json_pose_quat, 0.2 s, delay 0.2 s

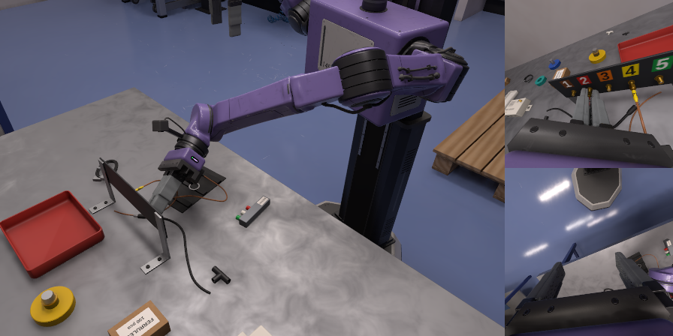R 392 -161 281, 0 0 -100, 0 100 0, 94. L 718 166 80, 78 47 -42, 21 -82 -54, 8. Base. Camera 826 745 623, -38 -68 -63, -87 49 -1
{"right": {"position": [0.392, -0.161, 0.281], "rotation": [0.000, 0.001, 1.000, 0.000], "gripper": 0.094}, "left": {"position": [0.718, 0.166, 0.080], "rotation": [0.299, -0.841, 0.036, -0.449], "gripper": 0.008}, "base": [0.000, 0.000, 0.000]}

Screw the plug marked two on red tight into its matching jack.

{"right": {"position": [0.392, -0.160, 0.282]}, "left": {"position": [0.719, 0.165, 0.078], "rotation": [0.643, -0.657, 0.271, -0.285], "gripper": 0.000}}
